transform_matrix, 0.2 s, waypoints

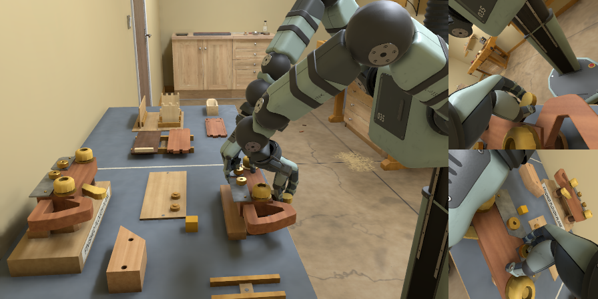R 469 -31 949, -22 -9 -97, 92 31 -24, 33, tips 12 8 105, 12 71 106, 5 36 62, -8 33 55. L 383 61 932, -3 -1 -100, 78 63 -2, 20, tips 12 -25 104, 15 -59 105, 4 -55 105, -10 -50 102. Base. Camera 599 818 1357, -10 -92 -37, -99 10 0
right matrix: -0.325 0.919 -0.225 0.469 0.946 0.313 -0.086 -0.031 -0.009 -0.240 -0.971 0.949; gripper: 0.033; thumb: 0.012 0.008 0.105; index: 0.012 0.071 0.106; middle: 0.005 0.036 0.062; ring: -0.008 0.033 0.055
left matrix: -0.628 0.778 -0.027 0.383 0.778 0.628 -0.007 0.061 0.012 -0.025 -1.000 0.932; gripper: 0.020; thumb: 0.012 -0.025 0.104; index: 0.015 -0.059 0.105; middle: 0.004 -0.055 0.105; ring: -0.010 -0.050 0.102
base: 0.000 0.000 0.000

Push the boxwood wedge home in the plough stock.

right matrix: -0.330 0.916 -0.228 0.463 0.944 0.319 -0.086 -0.031 -0.006 -0.244 -0.970 0.936; gripper: 0.031; thumb: 0.016 0.011 0.106; middle: 0.005 0.036 0.064; ring: -0.008 0.034 0.055
left matrix: -0.629 0.777 -0.018 0.389 0.777 0.629 -0.010 0.058 0.004 -0.020 -1.000 0.933; gripper: 0.005; thumb: 0.011 -0.062 0.084; index: 0.017 -0.029 0.092; middle: 0.004 -0.042 0.099; ring: -0.009 -0.047 0.101
